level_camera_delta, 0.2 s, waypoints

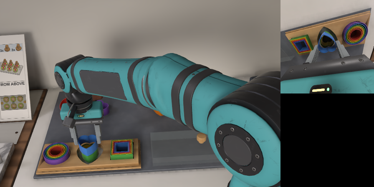R -192 657 730, 0 100 -1, -100 0 -3, 55. Camera 734, -3 57 82, 100 6 0

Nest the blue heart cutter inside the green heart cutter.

R499500500500500500491
